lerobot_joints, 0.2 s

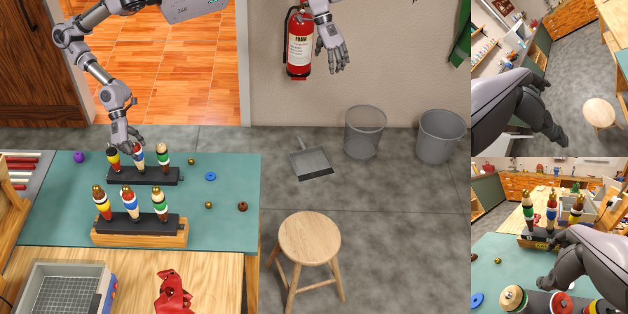R joints -49 44 124 -7 -34 100, 308 -378 227, 28 42 -86, 76 -65 -6, 36, tips 15 11 124, 24 81 126, 5 43 74, -11 40 66, -27 38 59. L joints 4 74 125 -122 71 -144, 418 341 434, 0 0 -100, -100 0 0, 96, tips 15 12 123, 26 -105 124, 5 -106 125, -16 -106 122, -40 -102 103. Torso joints 801. Base. Camera 1574 -539 1482, -62 27 -73, 44 90 -5
{"right_j1.pos": -49.1, "right_j2.pos": 43.8, "right_j3.pos": 123.6, "right_j4.pos": -6.9, "right_j5.pos": -34.4, "right_j6.pos": 100.0, "right_grip.pos": 37, "right_thumb_x.pos": 14.9, "right_thumb_y.pos": 11.2, "right_thumb_z.pos": 124.5, "right_index_x.pos": 23.6, "right_index_y.pos": 81.0, "right_index_z.pos": 126.0, "right_middle_x.pos": 5.0, "right_middle_y.pos": 43.3, "right_middle_z.pos": 73.9, "right_ring_x.pos": -11.3, "right_ring_y.pos": 40.2, "right_ring_z.pos": 66.0, "right_little_x.pos": -27.1, "right_little_y.pos": 37.7, "right_little_z.pos": 59.3, "left_j1.pos": 3.5, "left_j2.pos": 74.2, "left_j3.pos": 125.2, "left_j4.pos": -122.0, "left_j5.pos": 71.3, "left_j6.pos": -144.2, "left_grip.pos": 100, "left_thumb_x.pos": 15.0, "left_thumb_y.pos": 12.0, "left_thumb_z.pos": 123.1, "left_index_x.pos": 25.9, "left_index_y.pos": -105.4, "left_index_z.pos": 124.4, "left_middle_x.pos": 5.0, "left_middle_y.pos": -106.2, "left_middle_z.pos": 125.3, "left_ring_x.pos": -16.1, "left_ring_y.pos": -106.4, "left_ring_z.pos": 121.7, "left_little_x.pos": -39.7, "left_little_y.pos": -102.0, "left_little_z.pos": 103.2, "t1.pos": 801.4, "forward.pos": 0.0, "left.pos": 0.0, "turn_left.pos": 0.0}

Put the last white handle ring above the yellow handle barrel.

{"right_j1.pos": -45.1, "right_j2.pos": 50.0, "right_j3.pos": 114.9, "right_j4.pos": 10.6, "right_j5.pos": -23.0, "right_j6.pos": 82.8, "right_grip.pos": 38, "right_thumb_x.pos": 15.3, "right_thumb_y.pos": 11.1, "right_thumb_z.pos": 124.5, "right_index_x.pos": 23.6, "right_index_y.pos": 80.9, "right_index_z.pos": 126.0, "right_middle_x.pos": 5.0, "right_middle_y.pos": 44.0, "right_middle_z.pos": 73.7, "right_ring_x.pos": -11.5, "right_ring_y.pos": 39.6, "right_ring_z.pos": 65.4, "right_little_x.pos": -27.1, "right_little_y.pos": 37.9, "right_little_z.pos": 59.3, "left_j1.pos": 3.5, "left_j2.pos": 74.4, "left_j3.pos": 125.2, "left_j4.pos": -122.0, "left_j5.pos": 71.2, "left_j6.pos": -144.2, "left_grip.pos": 100, "left_thumb_x.pos": 15.0, "left_thumb_y.pos": 11.9, "left_thumb_z.pos": 123.1, "left_index_x.pos": 25.9, "left_index_y.pos": -105.4, "left_index_z.pos": 124.4, "left_middle_x.pos": 5.0, "left_middle_y.pos": -106.2, "left_middle_z.pos": 125.3, "left_ring_x.pos": -16.1, "left_ring_y.pos": -106.4, "left_ring_z.pos": 121.7, "left_little_x.pos": -39.7, "left_little_y.pos": -102.0, "left_little_z.pos": 103.2, "t1.pos": 801.4, "forward.pos": -0.2, "left.pos": 0.1, "turn_left.pos": 0.0}
